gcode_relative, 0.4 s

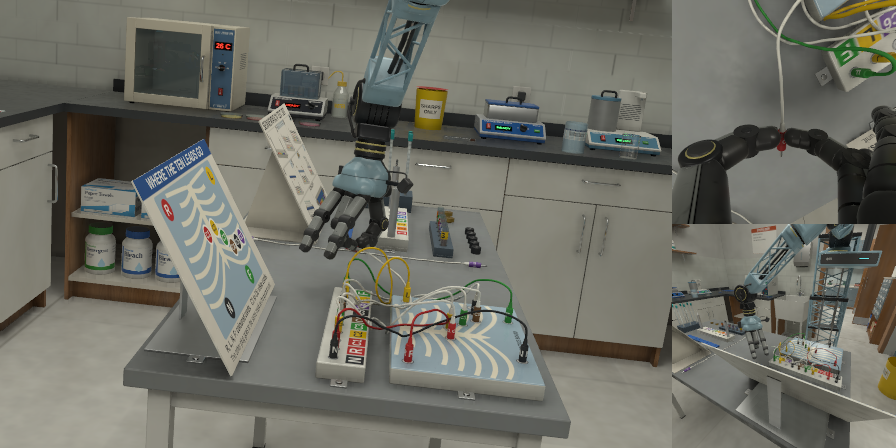R 622 -395 873, 7 10 -99, 75 65 12, 3, tips 0 -16 158, 30 109 168, 0 10 160, -30 109 169. Camera 908 1137 1298, -15 -96 -24, -99 13 9

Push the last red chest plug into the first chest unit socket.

G91 G1 X13.8 Y67.1 Z44.2 A8.9 B8.8 C-5.1 S0.0
M100 (thumb) 0.0 1.1 -0.5
M100 (index) 0.0 -2.8 1.4
M100 (middle) 0.0 -3.0 -1.9
M100 (ring) 0.0 -1.6 0.9
